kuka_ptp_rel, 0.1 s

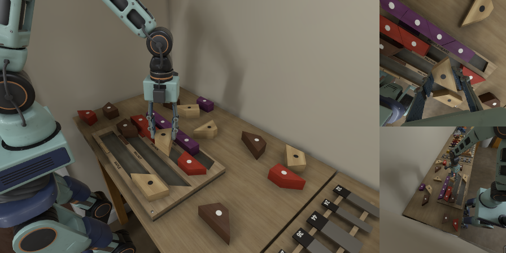R joints 2 21 -29 122 10 44 -84, 361 -184 113, -8 -1 -100, 73 -69 -5, 54. Torso joints 383. Base. Camera 75 -695 537, 50 65 -57, 78 -62 -3

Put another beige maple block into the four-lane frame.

PTP_REL {A1 2.04, A2 -2.59, A3 0.77, A4 3.54, A5 -2.28, A6 -1.34, A7 -8.21}
GRIP(45.1)
